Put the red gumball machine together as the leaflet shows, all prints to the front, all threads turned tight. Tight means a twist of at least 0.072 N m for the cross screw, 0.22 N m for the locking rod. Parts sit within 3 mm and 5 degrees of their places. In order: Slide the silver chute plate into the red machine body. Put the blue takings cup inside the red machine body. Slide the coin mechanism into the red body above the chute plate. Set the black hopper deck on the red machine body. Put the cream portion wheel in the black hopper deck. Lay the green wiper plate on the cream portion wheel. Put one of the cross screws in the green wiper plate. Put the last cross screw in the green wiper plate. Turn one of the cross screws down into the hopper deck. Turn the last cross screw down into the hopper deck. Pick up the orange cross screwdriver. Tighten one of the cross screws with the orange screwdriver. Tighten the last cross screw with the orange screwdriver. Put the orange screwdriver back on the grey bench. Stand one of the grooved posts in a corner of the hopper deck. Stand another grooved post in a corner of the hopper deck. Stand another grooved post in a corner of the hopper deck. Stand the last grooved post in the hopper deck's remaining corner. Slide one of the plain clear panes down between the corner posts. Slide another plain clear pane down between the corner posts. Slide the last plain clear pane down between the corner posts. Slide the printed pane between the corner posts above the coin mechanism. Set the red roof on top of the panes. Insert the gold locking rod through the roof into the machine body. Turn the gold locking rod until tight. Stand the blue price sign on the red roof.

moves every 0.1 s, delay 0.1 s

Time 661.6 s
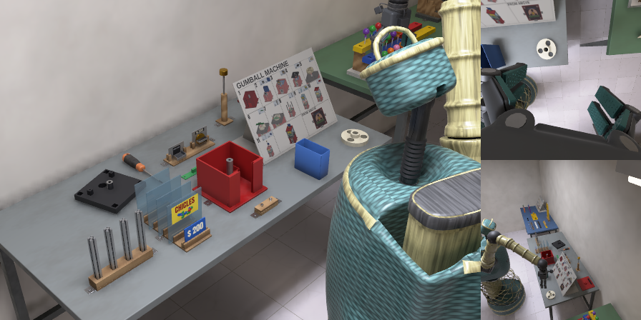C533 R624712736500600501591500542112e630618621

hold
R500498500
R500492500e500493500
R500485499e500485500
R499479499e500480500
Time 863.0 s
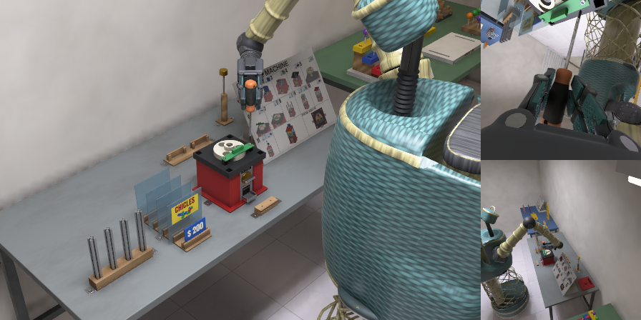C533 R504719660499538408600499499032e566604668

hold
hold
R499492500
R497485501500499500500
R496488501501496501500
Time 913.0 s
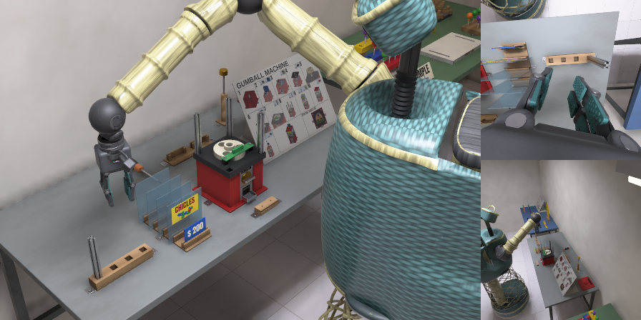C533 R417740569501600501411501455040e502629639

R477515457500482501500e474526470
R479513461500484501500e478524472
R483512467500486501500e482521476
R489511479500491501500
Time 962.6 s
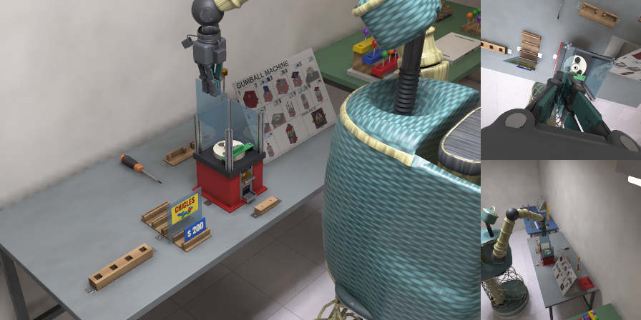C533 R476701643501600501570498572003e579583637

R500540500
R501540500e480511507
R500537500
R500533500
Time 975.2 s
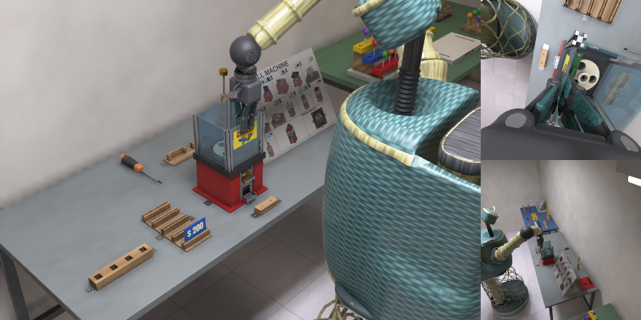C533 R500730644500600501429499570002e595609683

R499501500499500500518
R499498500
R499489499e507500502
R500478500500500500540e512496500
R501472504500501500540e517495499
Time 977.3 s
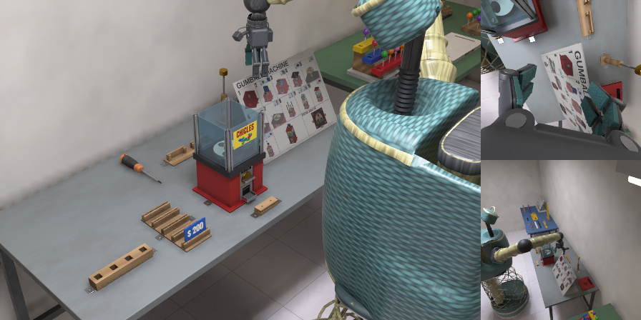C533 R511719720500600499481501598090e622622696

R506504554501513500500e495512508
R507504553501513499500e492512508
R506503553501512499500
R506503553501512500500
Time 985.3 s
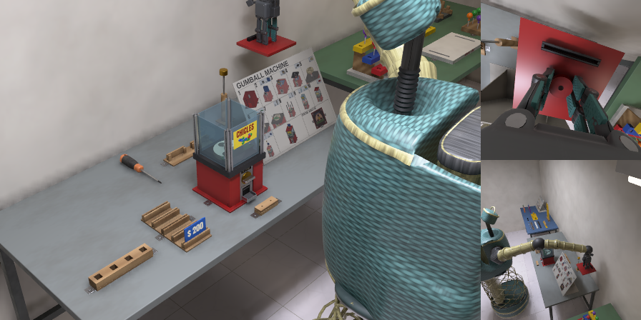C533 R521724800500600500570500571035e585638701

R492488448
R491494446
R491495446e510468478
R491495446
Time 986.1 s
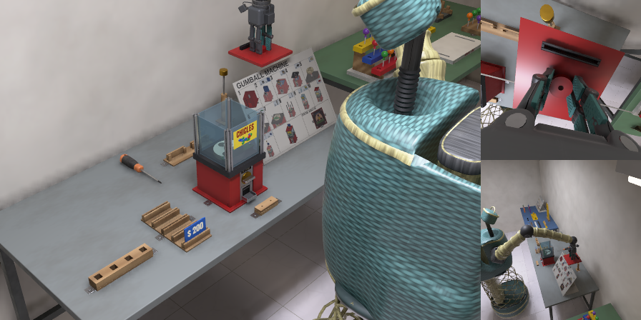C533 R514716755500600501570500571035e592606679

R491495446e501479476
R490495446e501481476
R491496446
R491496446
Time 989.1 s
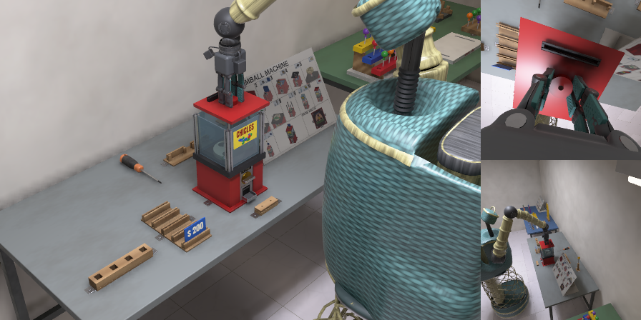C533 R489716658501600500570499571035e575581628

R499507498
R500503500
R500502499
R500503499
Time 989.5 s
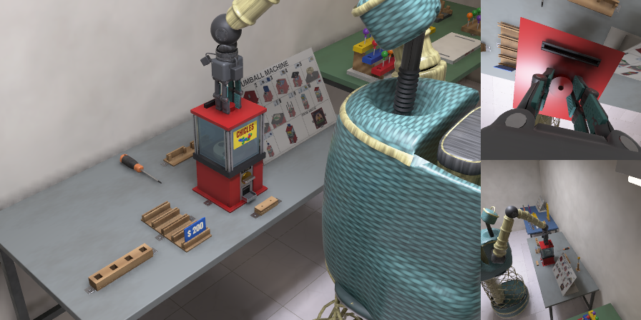C533 R488719656501600499571500571035e573582628

R501504500
R501505500
R501505500
R501506500
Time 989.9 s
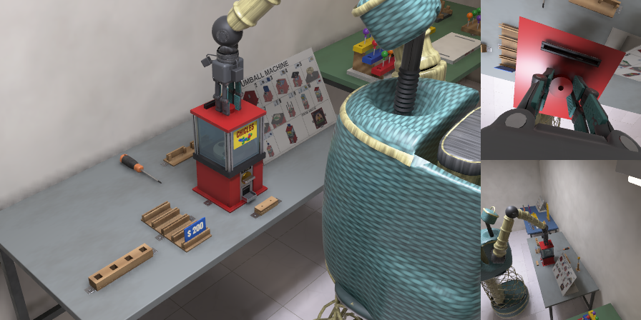C533 R488720656499600499571501571035e573582629

R501506500
hold
R500506500
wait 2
R500502500
R501498500e497500498
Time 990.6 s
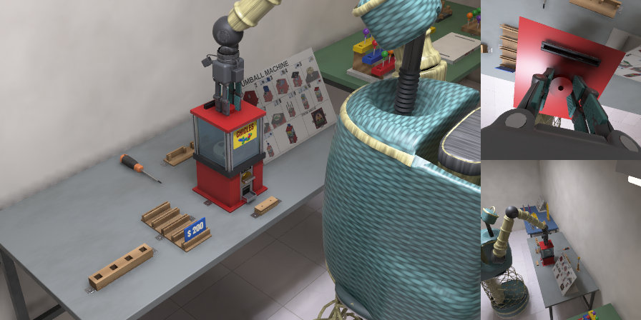C533 R488721656499600499571502571035e573582629

R501495500e499500498
R500494499
R500495499
R501497501
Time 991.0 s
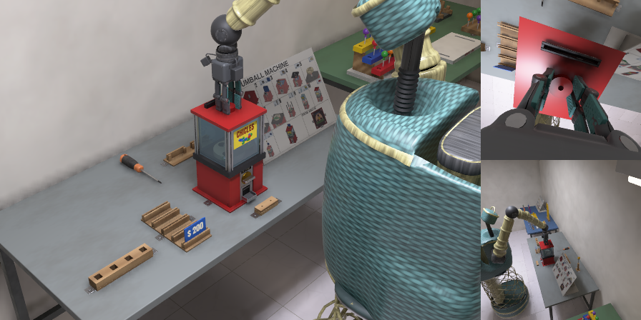C533 R488719656501600499570500571035e573582628

R504497508
R508495514
R512494518
R513494519
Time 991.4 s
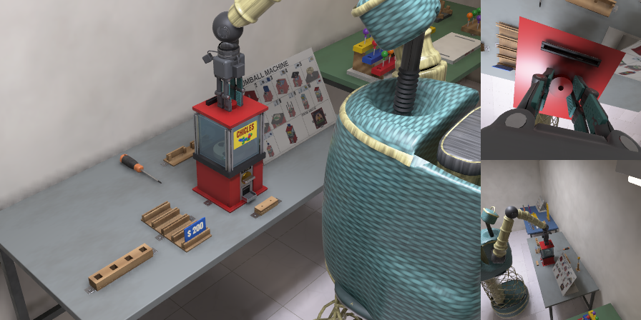C533 R489718659501600499570500571035e575581630

R513494519501499500500
R512494519
R513494519
R512494519500500501500
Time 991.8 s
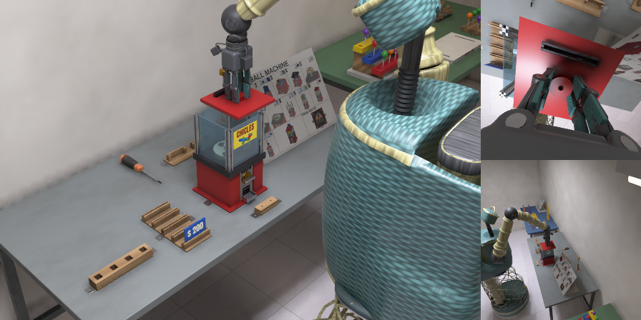C533 R495716668501600500570500572035e581581634

R510495517
R508496512
R504497505
R501498501
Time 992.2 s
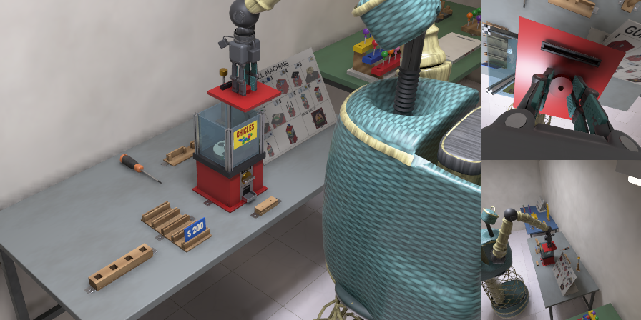C533 R500714675500600500570501572035e586581637

hold
hold
hold
hold
hold
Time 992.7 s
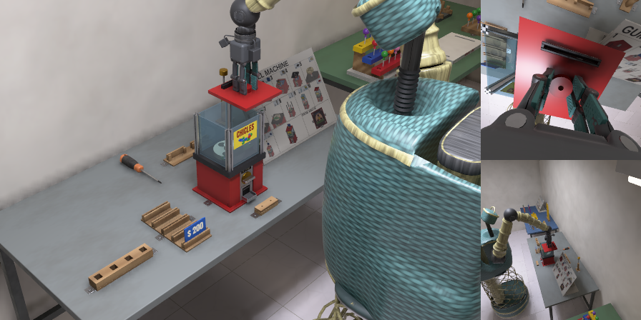C533 R500713675500600500570500572035e586581637

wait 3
R494500490
R487501480500500499500
R481502471500500498500e483501489
R479502467499500498500e482502489
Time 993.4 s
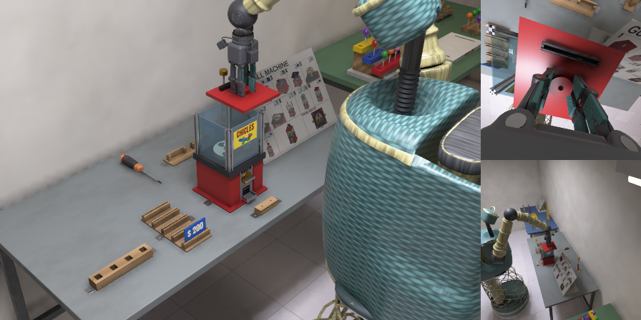C533 R498714671501600500570500571035e583581635

R481503468
R483504473498500499500
R489507482
R495510492
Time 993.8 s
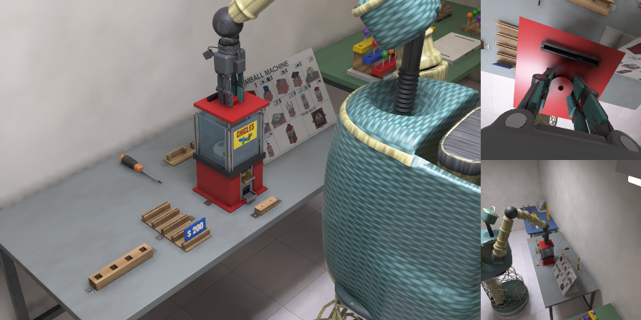C533 R489716658503600499570499571035e575581629

R499508497
R500503499
R500502500
R500503500
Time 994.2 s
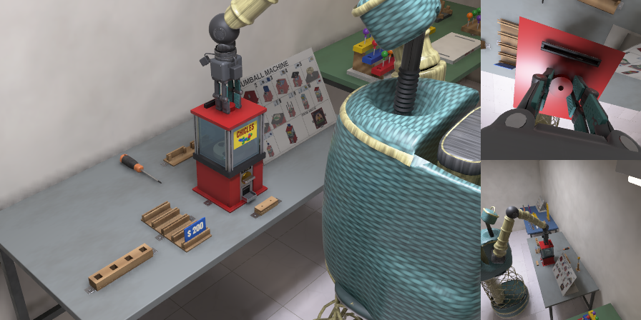C533 R488719656503600498570499571035e572582629

R500504500
R501504500
R501503499
R500503500
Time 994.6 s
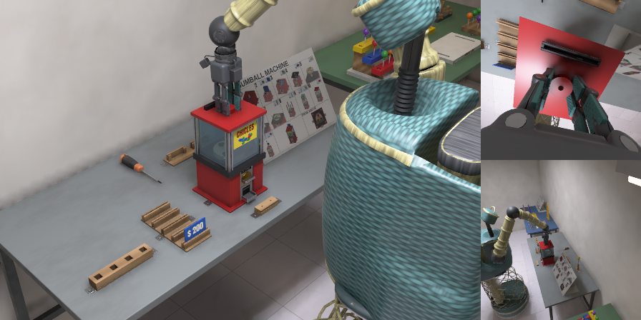C533 R488721656503600498570499571035e571583630

hold
hold
R500501500500500499521
R500499499
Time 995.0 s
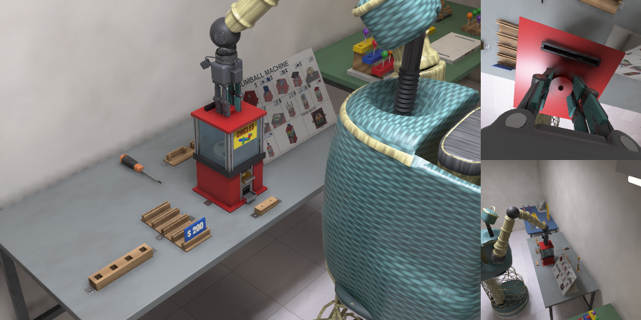C533 R488722656502600498570500572035e571583630

R500490499
R499481501500500499514
R500479505500498499500
R500483511500494500500
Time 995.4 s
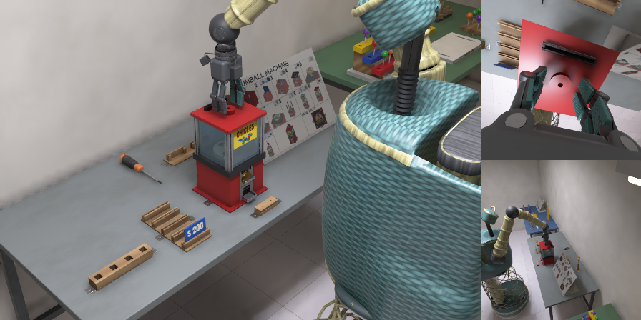C533 R488717656503600498570499572067e573582628

R498490523500487500500
R498496535500481500500
R498500544500476500500
R497501549500472500500
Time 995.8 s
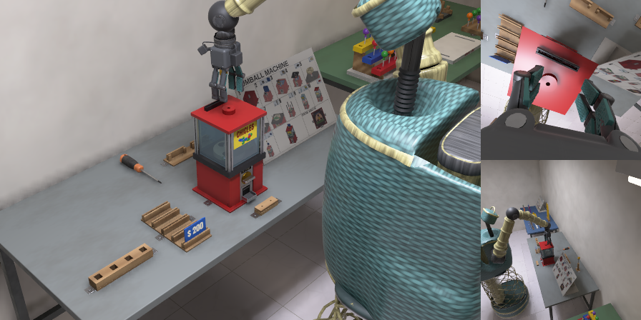C533 R487712666503600499555499583070e578583637

R497501551500471501500e513522551
R497500551500472501500
R498501551500472501500
R497503550501472501500
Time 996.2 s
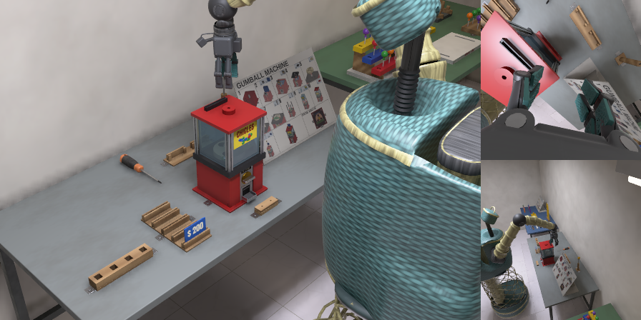C533 R486712691503600500510500600070e584595663

R497506550501472501500
R497508550500471500500
R497511549500471500500
R497513548500472501500
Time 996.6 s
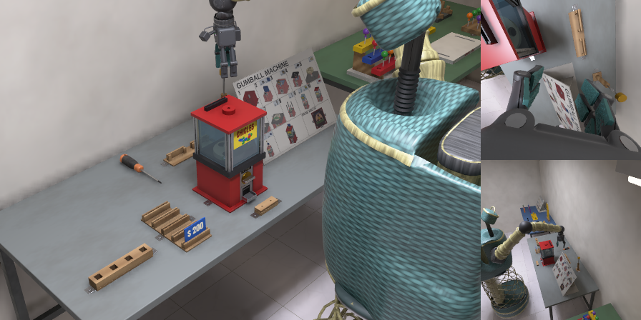C533 R485715711502600500471500596070e587605676

R497514548500472501500
R498514548500472501500e502535530
R496515547500472501500e500536528
R496515547500472501500
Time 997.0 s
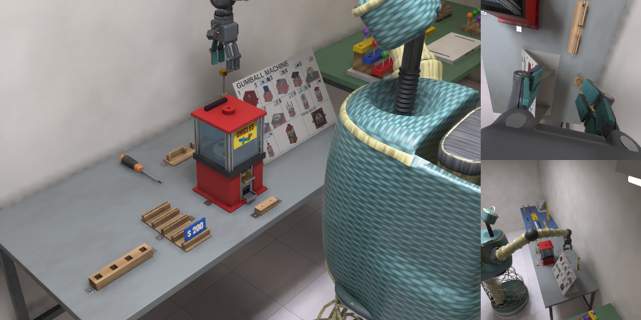C533 R484720732501600500433501575070e588620690

R496515547501472501500
R497515547501472501500
R497514543500474501500
R496513537500477501500
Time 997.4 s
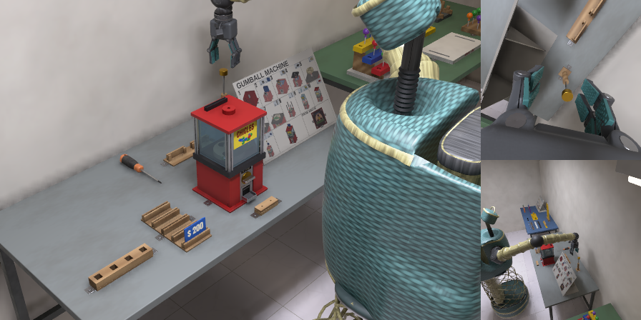C533 R483727754501600500408500540070e585636700

R497509526501483500500
R497505515501490500500
R498501506501495501500
hold
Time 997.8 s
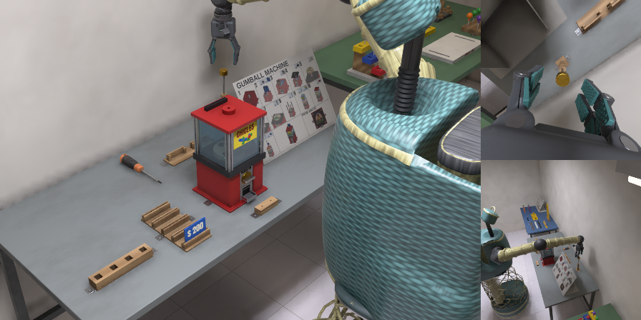C533 R482732767501600500401501514070e581646704

hold
hold
hold
hold
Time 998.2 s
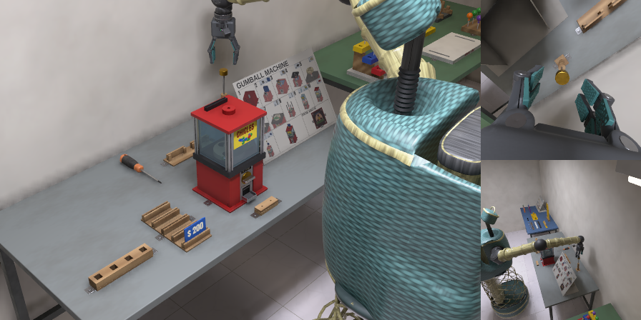C533 R482732767500600500401500513070e581646704

hold
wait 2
R499506499500500500478
R498514499
R498521499
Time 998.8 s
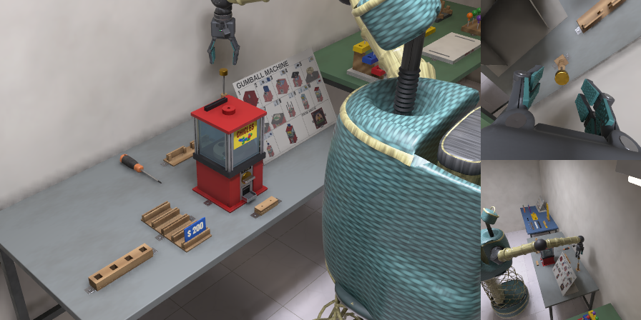C533 R482733767500600500401500513069e581646704

R498521499e498512505
R499516499
R500511499
R500505499500500500500
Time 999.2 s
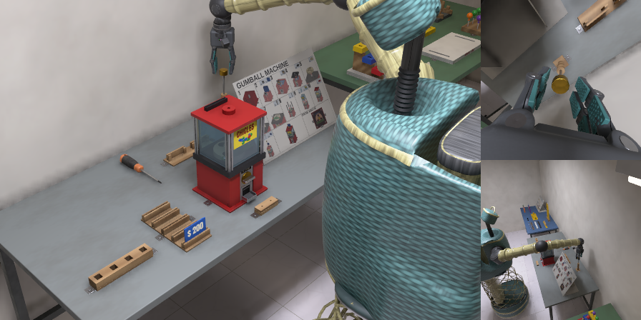C533 R481742767500600500401500513048e579651706

hold
hold
R500499500500500500460
R500499500500500500460
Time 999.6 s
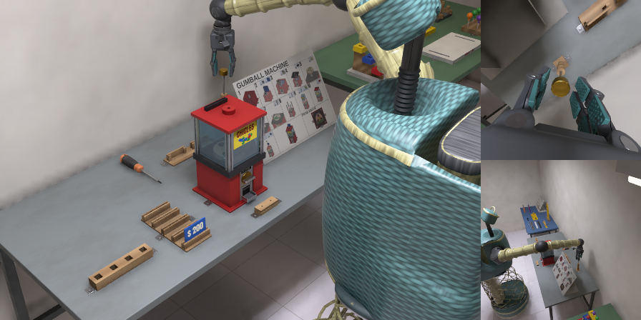C533 R481743767500600500401500513048e579651706

R499499499500500500460
R500499499500500500470
R500499499
hold
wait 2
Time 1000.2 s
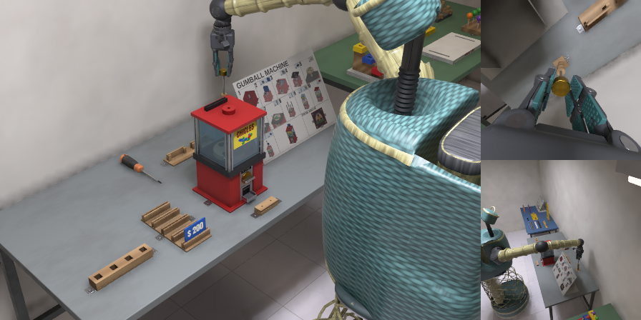C533 R481743767500600500401500513030e579651706

hold
R500488499
R500476499
R499461499
R499452499
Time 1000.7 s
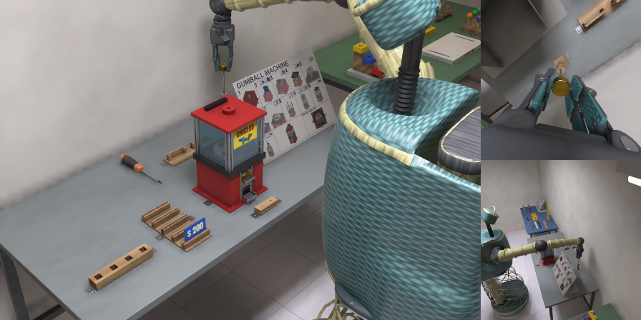C533 R481737767500600500401500513030e580649705

R500447499
R500447498
R500451494e503483492
R500457486500499500500e507482493
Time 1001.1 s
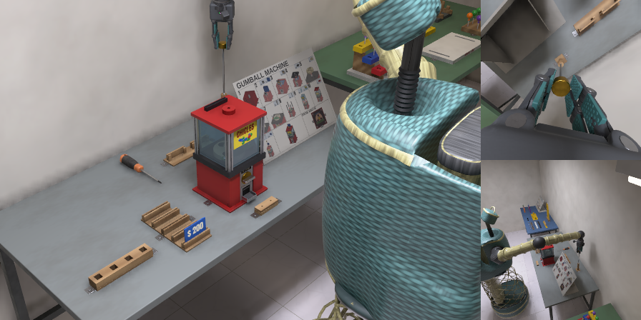C533 R481714767500600500401500513030e581640701

R501463474500497500500e513477491
R502465463500496500500e517473489
R503466457500496499500e518473488
R503466456499496499500
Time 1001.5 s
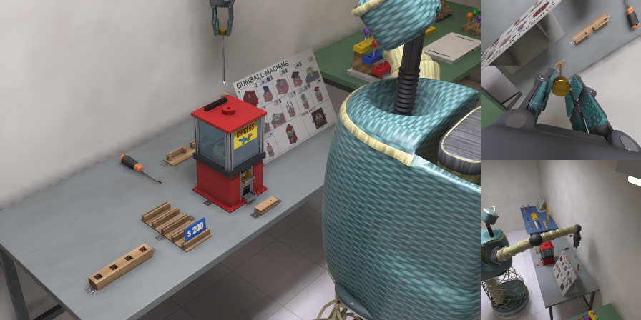C533 R482698754500600501400500508030e586630697

R502467457499496500500
R502467457499495500500
R502467456499495500500
R502468455500496500500
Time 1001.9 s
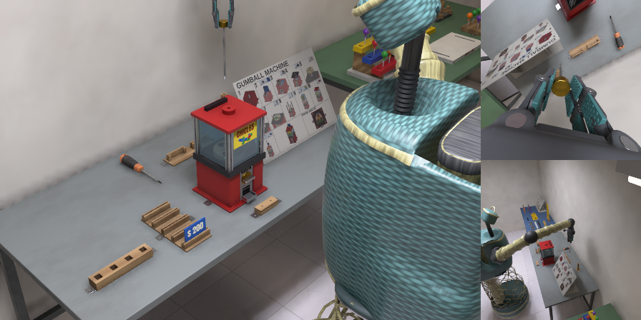C533 R483683735500600500400500501030e594619691

R502470454500496500500
R502473453499496499500e512483487
R503476452499496499500e511485488
R503480451499495500500
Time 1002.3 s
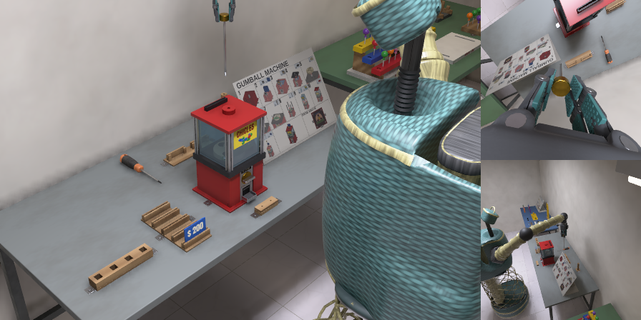C533 R484671715500600501400500495030e600610685

R503482448499495500500
R502484447500496500500
R502488447500496500500
R503491447499495500500
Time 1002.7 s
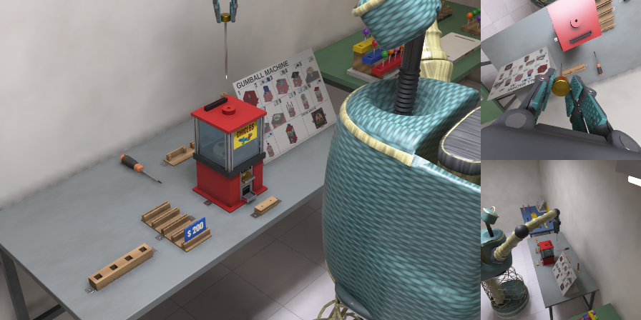C533 R486664692500600501401500488030e605602678

R503494447499495500500e505490489
R503496447499496499500
R502497447499496499500
R502498450499496500500
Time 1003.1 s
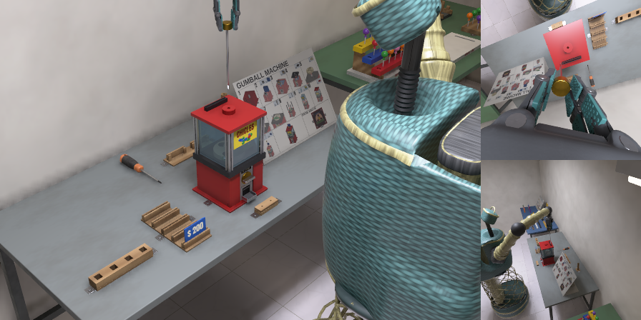C533 R487662669500600501402500482030e607597672

R502502460499497500500
R502507472499498500500
R500512486
R500514495
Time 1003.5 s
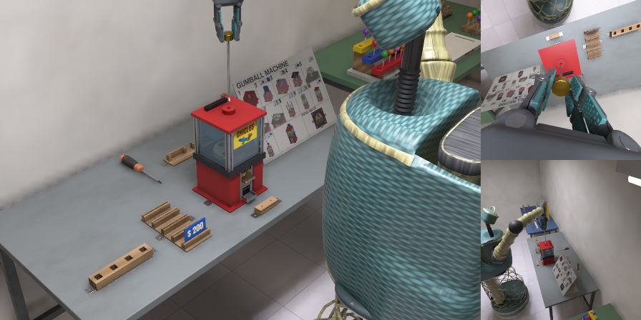C533 R488664654500600500403500477030e607593667

R500509499
hold
hold
hold
hold
